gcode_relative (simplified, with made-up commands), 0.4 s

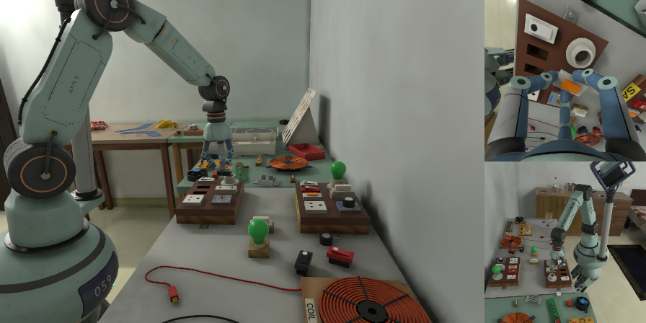R 302 347 128, 1 0 -100, 99 -13 1, 28, tips 0 -21 146, 19 10 147, -20 11 146. Base. Camera 498 -531 416, -13 95 -29, 99 12 -5

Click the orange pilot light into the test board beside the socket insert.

G91 G1 X-63.1 Y-36.7 Z-24.8 A0.0 B0.2 C6.3 S13.4
M100 (index) -0.1 1.0 -0.3
